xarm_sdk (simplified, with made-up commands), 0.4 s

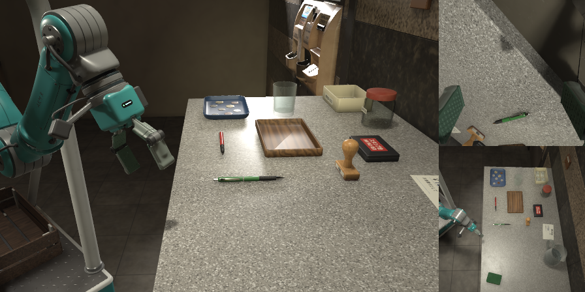R 985 113 85, 40 18 -90, -91 0 -41, 96. Camera 1429 -181 360, -63 65 -41, 72 69 -2
arm.set_servo_cartesian([985.1, 113.1, 85.0, -155.6, 9.6, -85.8])
arm.set_gripper_position(850)

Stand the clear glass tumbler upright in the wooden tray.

arm.set_servo_cartesian([964.8, 204.7, 107.7, -164.1, 30.7, -119.2])
